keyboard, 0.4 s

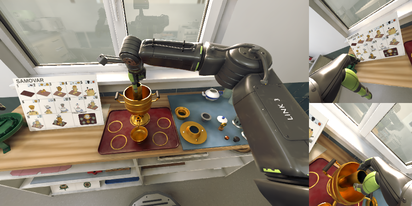R -91 295 445, 1 100 1, -11 -1 99, 39, tips 16 19 125, 24 72 126, 6 75 125, -10 43 56, -22 42 51. L -467 240 191, 0 100 -1, 56 -1 -83, 96, tips 15 12 123, 21 -106 124, 4 -106 125, -13 -107 122, -28 -104 102. Base. Head -6 42. Camera 545, 0 67 74, 100 0 0

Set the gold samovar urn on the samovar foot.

R> f7 s1 x15
